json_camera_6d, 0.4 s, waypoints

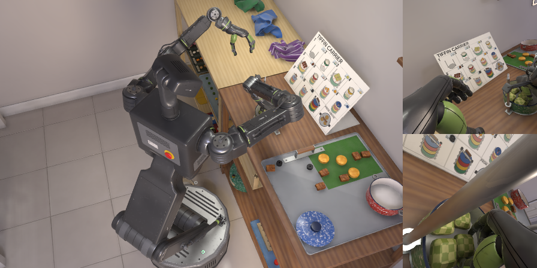R 332 -76 1837, 0 71 70, 97 17 -17, 28, tips 15 16 124, 15 75 125, 6 44 69, -10 40 61, -21 39 55. L 201 -398 1822, 21 87 45, -97 15 16, 60, tips 15 -9 125, 21 -85 125, 4 -84 125, -12 -85 122, -27 -87 109. Base. Camera 2286, -4 -60 -80
{"right": {"position": [0.332, -0.076, 1.837], "rotation": [0.238, -0.684, 0.690, 0.971, 0.165, -0.172], "gripper": 0.028, "thumb": [0.015, 0.016, 0.124], "index": [0.015, 0.075, 0.125], "middle": [0.006, 0.044, 0.069], "ring": [-0.010, 0.040, 0.061], "little": [-0.021, 0.039, 0.055]}, "left": {"position": [0.201, -0.398, 1.822], "rotation": [-0.073, 0.472, -0.879, -0.975, 0.153, 0.163], "gripper": 0.060, "thumb": [0.015, -0.009, 0.125], "index": [0.021, -0.085, 0.125], "middle": [0.004, -0.084, 0.125], "ring": [-0.012, -0.085, 0.122], "little": [-0.027, -0.087, 0.109]}, "base": [0.000, 0.000, 0.000]}

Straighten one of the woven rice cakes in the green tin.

{"right": {"position": [0.326, -0.072, 1.830], "rotation": [0.238, -0.684, 0.690, 0.971, 0.165, -0.172], "gripper": 0.012, "thumb": [0.015, 0.024, 0.123], "index": [0.015, 0.068, 0.125], "middle": [0.006, 0.044, 0.066], "ring": [-0.010, 0.040, 0.059], "little": [-0.021, 0.041, 0.053]}, "left": {"position": [0.201, -0.398, 1.822], "rotation": [-0.072, 0.473, -0.878, -0.975, 0.153, 0.163], "gripper": 0.060, "thumb": [0.015, -0.009, 0.124], "index": [0.021, -0.085, 0.125], "middle": [0.004, -0.085, 0.125], "ring": [-0.012, -0.086, 0.122], "little": [-0.027, -0.086, 0.109]}, "base": [0.000, 0.000, 0.000]}
